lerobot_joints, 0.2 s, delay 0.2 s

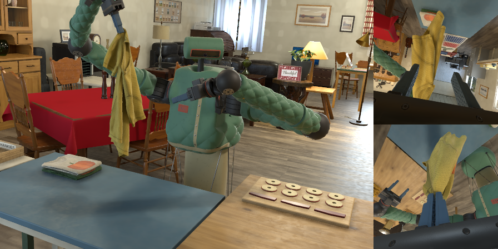R joints 120 27 -74 74 128 -109 -83, 735 -57 692, -10 34 -93, -54 -81 -24, 2. L joints 91 58 -68 95 145 -73 -54, 770 243 464, -8 -90 -42, 100 -9 0, 60. Torso joints 594. Base. Camera 2071 892 746, -87 -41 -25, -44 90 6
{"right_j1.pos": 120.3, "right_j2.pos": 27.2, "right_j3.pos": -74.2, "right_j4.pos": 74.5, "right_j5.pos": 128.0, "right_j6.pos": -108.7, "right_j7.pos": -82.9, "right_grip.pos": 2, "left_j1.pos": 91.1, "left_j2.pos": 57.7, "left_j3.pos": -67.8, "left_j4.pos": 95.0, "left_j5.pos": 145.1, "left_j6.pos": -73.0, "left_j7.pos": -54.2, "left_grip.pos": 55, "t1.pos": 593.9, "forward.pos": 0.0, "left.pos": 0.0, "turn_left.pos": 0.0}

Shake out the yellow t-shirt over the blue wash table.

{"right_j1.pos": 122.2, "right_j2.pos": 27.3, "right_j3.pos": -77.3, "right_j4.pos": 75.3, "right_j5.pos": 128.2, "right_j6.pos": -109.0, "right_j7.pos": -94.2, "right_grip.pos": 0, "left_j1.pos": 91.1, "left_j2.pos": 57.7, "left_j3.pos": -67.8, "left_j4.pos": 95.1, "left_j5.pos": 145.1, "left_j6.pos": -72.9, "left_j7.pos": -54.3, "left_grip.pos": 55, "t1.pos": 594.5, "forward.pos": 0.0, "left.pos": 0.0, "turn_left.pos": 0.0}
